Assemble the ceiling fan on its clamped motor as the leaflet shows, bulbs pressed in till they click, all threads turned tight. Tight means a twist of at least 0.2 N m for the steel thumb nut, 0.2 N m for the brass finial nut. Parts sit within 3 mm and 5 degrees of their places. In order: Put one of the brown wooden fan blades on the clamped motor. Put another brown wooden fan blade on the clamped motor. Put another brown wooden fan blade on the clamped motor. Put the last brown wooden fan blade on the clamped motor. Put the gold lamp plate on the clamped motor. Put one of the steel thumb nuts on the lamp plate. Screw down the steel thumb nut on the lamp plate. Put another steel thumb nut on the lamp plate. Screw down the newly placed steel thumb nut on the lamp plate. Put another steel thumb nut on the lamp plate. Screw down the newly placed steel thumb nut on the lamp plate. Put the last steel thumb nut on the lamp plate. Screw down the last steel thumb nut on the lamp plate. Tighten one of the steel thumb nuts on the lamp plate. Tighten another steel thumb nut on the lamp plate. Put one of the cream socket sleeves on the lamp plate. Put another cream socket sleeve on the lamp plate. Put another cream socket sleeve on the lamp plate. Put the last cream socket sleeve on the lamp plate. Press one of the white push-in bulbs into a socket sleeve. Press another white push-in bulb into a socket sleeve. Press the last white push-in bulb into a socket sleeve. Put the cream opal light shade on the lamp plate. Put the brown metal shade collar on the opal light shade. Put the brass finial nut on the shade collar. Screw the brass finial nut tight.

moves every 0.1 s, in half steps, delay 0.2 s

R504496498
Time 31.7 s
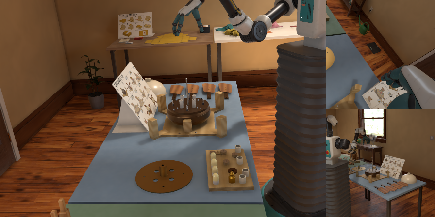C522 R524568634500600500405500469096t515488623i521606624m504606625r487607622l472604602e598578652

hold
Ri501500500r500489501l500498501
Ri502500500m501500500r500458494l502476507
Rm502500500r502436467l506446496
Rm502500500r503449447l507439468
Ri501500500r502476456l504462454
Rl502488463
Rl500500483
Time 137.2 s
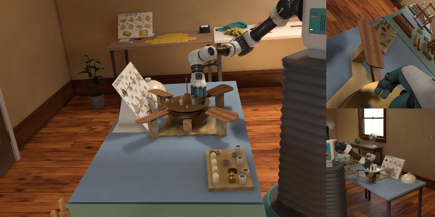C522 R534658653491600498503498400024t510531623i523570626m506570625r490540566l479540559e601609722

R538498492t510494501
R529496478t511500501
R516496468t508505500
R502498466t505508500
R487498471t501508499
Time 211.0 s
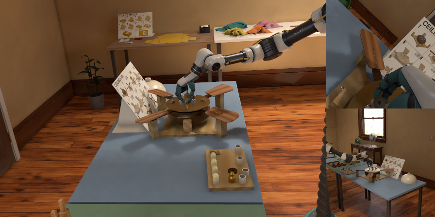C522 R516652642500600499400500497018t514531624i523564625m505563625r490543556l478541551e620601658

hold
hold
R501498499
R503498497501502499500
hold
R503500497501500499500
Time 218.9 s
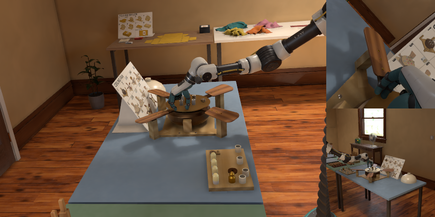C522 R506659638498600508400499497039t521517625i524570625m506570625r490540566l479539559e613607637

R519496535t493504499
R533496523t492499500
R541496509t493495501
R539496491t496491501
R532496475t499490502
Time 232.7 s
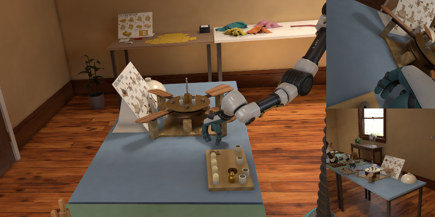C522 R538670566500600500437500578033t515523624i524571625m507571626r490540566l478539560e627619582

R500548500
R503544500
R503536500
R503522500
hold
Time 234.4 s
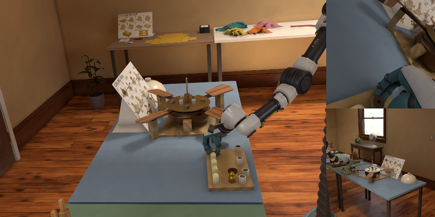C522 R537684567500600500438500579019t515531624i524565625m506564625r490540564l479539557e625616580

R490422540500490500500m499493498r500500497l500500498
R483422567500482500500i499494498r500500497l500500498
R478424584500478500500
R477426588500476500500t500513496m500495498r500501497l500501498
R477424583500478500500
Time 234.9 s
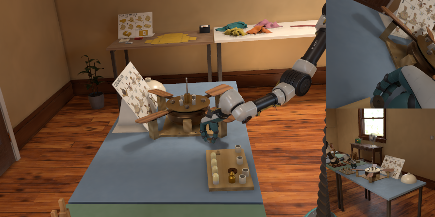C522 R535669574500600500433500574018t515530624i524564625m506563625r490540560l479540554e626622588

R482428568500480500500
R486436558501484499500m500494498r500501499l500501499
R491454541501488499500
R496474521
Rr499501499
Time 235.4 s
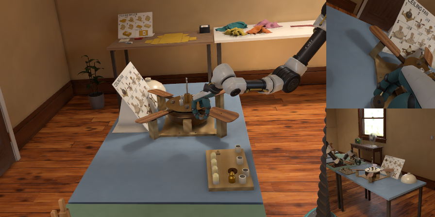C522 R529651594500600500420500560018t515531624i524564625m506563625r490541557l478541552e623623608

hold
hold
B499499500
B495495500
B489488500
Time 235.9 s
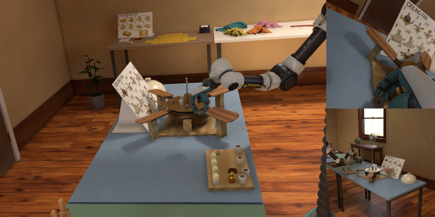C522 R529649596501600500419500558018t515531624i524564625m506564625r490542556l478542551e622622610

B482482501
R503496506499500501500 B477476501
B473472501
B470469501
B469469501
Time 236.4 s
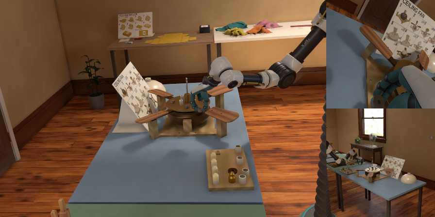C522 R530649606500600500419500558018t515531624i524564625m506564625r490542556l478542551e623622621

B470469501
B472471501
B475474501
R501496499 B480479500
B486486500
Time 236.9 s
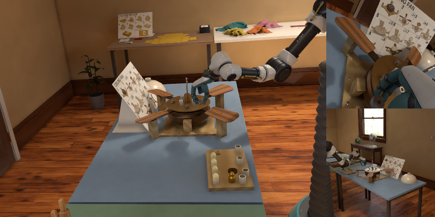C522 R532649627500600500418500558018t515531624i524564625m506564625r490542556l478542551e625622641

B492492500
hold
hold
hold
hold
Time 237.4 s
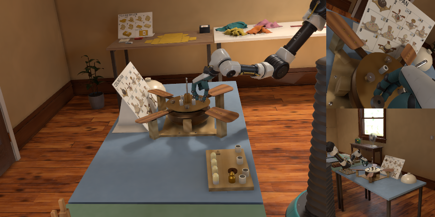C522 R533648636500600500418500558018t515531624i524564625m506564625r490542556l478542551e626622651

hold
hold
hold
hold
hold
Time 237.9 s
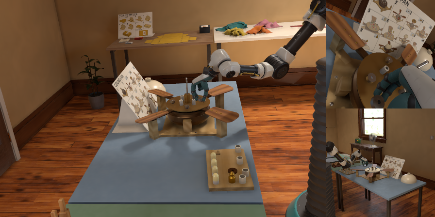C522 R532649636500600500418500558018t515531624i524564625m506564625r490542556l478542551e625622651

R508488527500496500500
R513482556500494500500
R526476586499494499500
R535474600499496499500
R517476610500492497500
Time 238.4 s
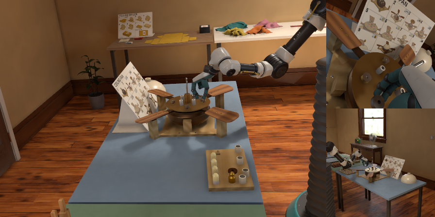C522 R533647641500600500417500556018t515531624i524564625m506564625r490542556l478542551e626622657

R486484608503484494500
R450494602501470496500
R430504588500458500500
R430516571500456503500
R441524557500460506500
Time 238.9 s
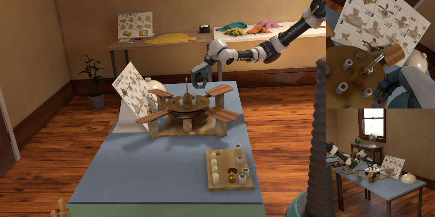C522 R533644668503600501411503545018t514531624i524564625m506564625r490542556l478542551e626611690

R465536531500476506500
R490542510
R501532499
hold
hold
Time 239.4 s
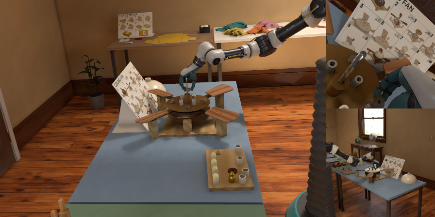C522 R520652681501600501402501520018t514531624i524564625m506564625r490542556l478542551e624606693

hold
hold
R503498497499500501500
R503500497
R501502499
R503506500
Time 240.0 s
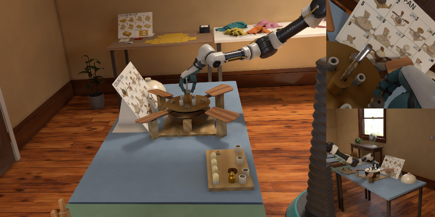C522 R520654680500600501402500520018t514531624i524564625m506564625r490542556l478542551e624607692

R503506500
R503506500
R501506499
R503506497
R503508497
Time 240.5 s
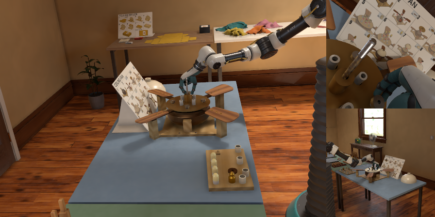C522 R520656681500600500402500520018t514531624i524564625m506564625r490542556l478542551e625608692

R503506500
hold
hold
Rt501506499i499497500m500497499
Rt500499500i500499500m500499500
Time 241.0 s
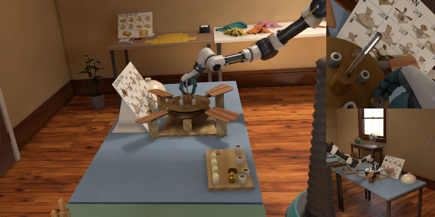C522 R520658680500600500402500520020t514530624i523565625m506564625r490542556l478542551e625609690

Rt500498500i500502500m500502500
Rt500496500i500504500m500504500
Rt500496500i500505500m500505500
Ri500503500
Rt500497500i500501500m500503500r500500503l500499502
Rr500499504l501498505
R501496499t501498500r500498507
R500496497i500501500l500499502
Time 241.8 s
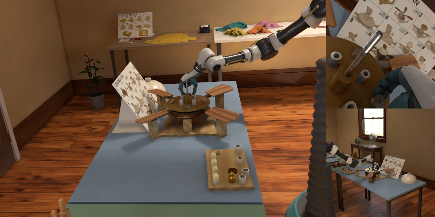C522 R520659680500600500402500520029t514525624i524570625m506569625r490542557l478541552e625609690

R491498497r500499504l500500502
R482498502
R477496498r500500502
R480496486l500500502
R477496481t500506500
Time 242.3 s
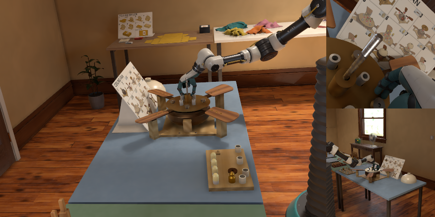C522 R518659681500600500402500520034t515522624i524570625m506570625r490540564l478539557e623609687

R471496487t501509500
R470496499t501513499r500500501l501500501
R473496513t500515498
R484496526t497513498
R498494534
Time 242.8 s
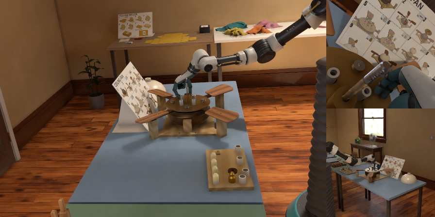C522 R512659678500600500402500520038t518518625i524570625m506570625r490540566l478539559e617608677

R515494531t497502500
R526494522t499496500
R530496509t500494501
R534496496t500491501
R531498482t500489502
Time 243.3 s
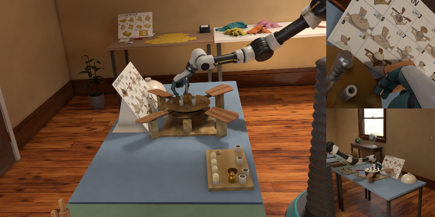C522 R511659685500600501402500520024t515532623i524570625m506570625r490540566l479539559e617606680

R522498471t502488502
R509498464497500500500t505489502
R495498462t507493501
R481496471t509499500
R471496484t507504500
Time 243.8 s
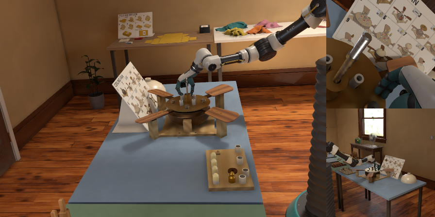C522 R517659682500600501402500520037t509519624i524570625m506570625r490540566l479539559e622609686

R470496499t504508500
R476496513t501508500
R488496524t499507499
R499496530t496507499
R512496531t494506499
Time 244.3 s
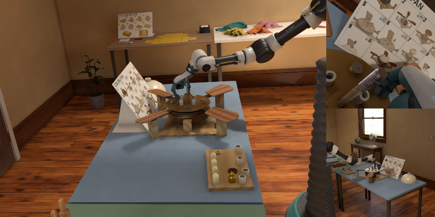C522 R510659679500600500402500520037t521519625i524570625m506570625r490540566l479539559e615607676

R525498526t492502500
R534498516t491497500
R538500500t492493501
R534500485t495490501
R525498471t499489502
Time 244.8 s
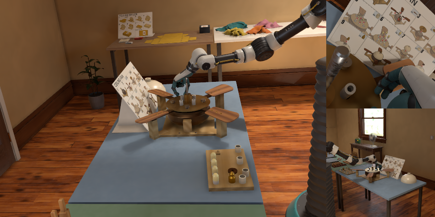C522 R512659685500600500402500520023t516532623i524570625m506570625r490540566l479539559e618607682

R510498466t502490502
R496498463t505493501
R482498469t508497501
R473496479t511503501
R470496494t511509500
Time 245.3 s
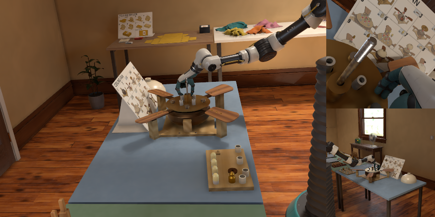C522 R516659681500600500402500520039t506517624i524570625m506570625r490540566l479539559e621609684

R472496509t507515499
R484496523t502516499
R498496531t497506499
R512496534t495506499i500496500m500497499r500501499l500500499
R526496528t494499500i500500501m501500500r500501500l500499500
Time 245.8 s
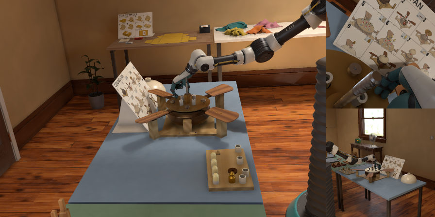C522 R509659680500600499402500520035t522521625i524570625m506570625r490540566l479539559e615606675

R537498516t492495501
R541498500t492491502i500502500l500500501
R535500484t494488502m500501500
R525498468t498489502
R510496463t501492501r500499500
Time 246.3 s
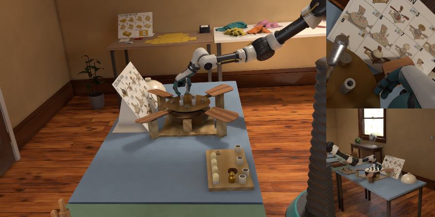C522 R514659686500600500402500520025t514530623i524570626m507570625r490541566l479539560e620607685

R495496465t504496500
R481496474t505500500
R471496487t506504500
R470496499t505508500
R473496513t503512499
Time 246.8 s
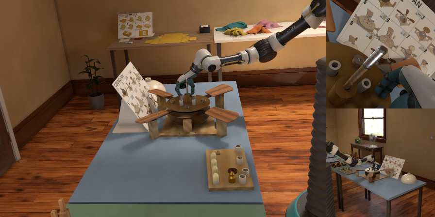C522 R515659678500600500402500520042t511513625i524570625m507570625r490540566l478539560e620609682

R482496527t500513499
R495494537t498512499
R514494538t495508499
R529496530t494503499
R536496515t495499500
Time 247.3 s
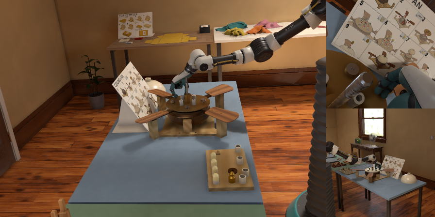C522 R509659681500600499402500520030t520525624i524570625m507570625r490540566l478539560e614605675

R538496498t497496500
R533494482t499495501
R523496470t501494501
R508496466t503494501
R492496462t506495501
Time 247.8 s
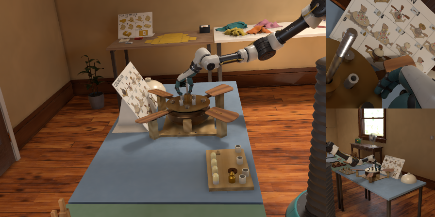C522 R516659685500600500402500520027t511528623i524570625m507570625r490540566l478539560e622608687

R478496468t508498501
R467496480t508503500
R466496498t506507500
R469494515t502509499
R484496529t500506499
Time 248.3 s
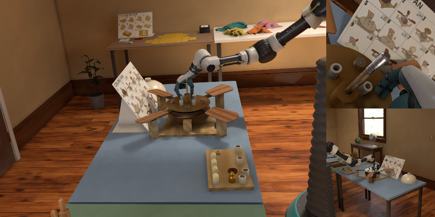C522 R514659678500600500402500520040t516516625i524570625m507570625r490540566l478539560e619609680

R499494535
R515494534t497501500
R528496526t496499501
R537498513t495496501
R541498498t495494501
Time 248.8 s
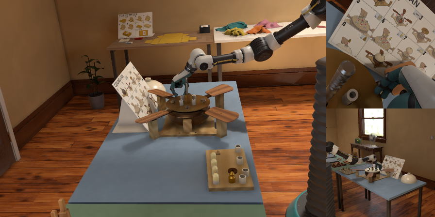C522 R510659684500600500402500520028t519528623i524570625m507570625r490540566l478539560e615606678

R536498482t497491501
R525498468t500491501
R512496470t502494501
R505496480t504497501
hold
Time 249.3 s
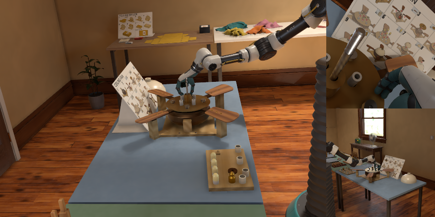C522 R517659683500600500402500520033t511523624i524570625m507570625r490540566l478539560e622608688

Rt503501500
Rt502502500
R498496493t502504499
R490496482
R478496477t502505499
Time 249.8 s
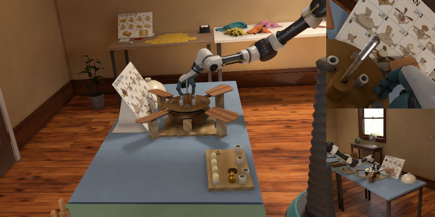C522 R518659681500600500402500520037t515519625i524570625m507570625r490540566l478539560e623609687

R468494484t503507499
R466494498t502509499
R472496515t500510499
R485496527t498507499
R499496535t498503500
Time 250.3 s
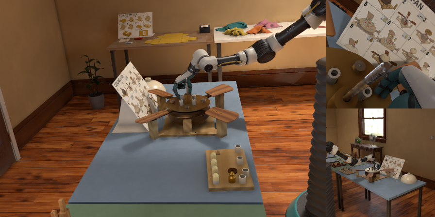C522 R512659678500600499402500520034t518521624i524570625m507570625r490540566l478539560e617608677

R514494532t498499500
R528494526t498496501
R536494512
R540498496t499494501
R532496481t500495500
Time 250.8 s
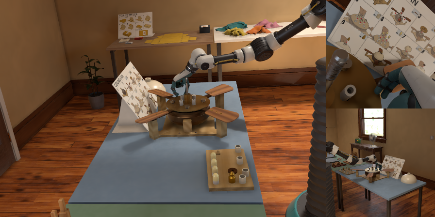C522 R511659685500600500402500520027t516528624i524570625m507570625r490540566l478539560e617606680

R523496470
R508496463t503495501
R492496462
R477496469t505500501
R468496484t504503500
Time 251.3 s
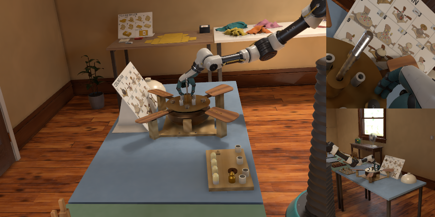C522 R518659682500600500402500520035t511520624i524570625m507570625r490540566l478539560e623609687

R467496499t503506499
R474496516t501507499
R485496527t499506499
R498494534t497504499
R514494535t496501500
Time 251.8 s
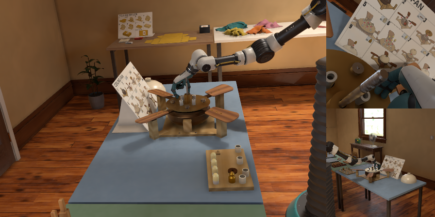C522 R510659679500600499402500520034t519521625i524570625m507570625r490540566l478539560e615607675

R528496529t495499500
R537496513t497497501
R540496496t497495501
R532494481t499495501
R522496468t501496501
